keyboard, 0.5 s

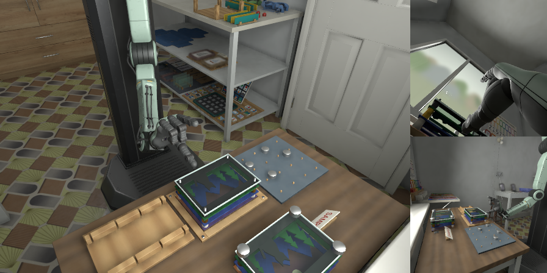R -31 471 577, 60 -3 -80, 3 -100 7, 80, tips 20 -11 148, 21 125 149, 8 51 93, -13 48 79. Base. Camera 1304, 0 61 79, 100 -1 0

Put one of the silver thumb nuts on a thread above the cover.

> d11 r17 s5 i2 e2 j1 x16 thumb 0 15 1 index 0 -10 1 middle 0 2 -3
